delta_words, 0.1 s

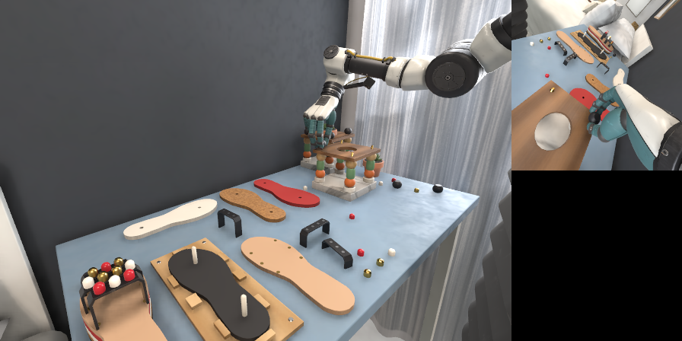R 190 198 789, -2 100 0, -72 -1 -69, 18, tips 16 27 124, 24 59 126, 7 61 125, -10 43 56, -22 42 51. Base. Camera 346, -1 33 94, 100 4 0

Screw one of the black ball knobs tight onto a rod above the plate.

R away 1 cw 4 close 15t501515496i499493498m499492497r500500500l501500500 B500500500
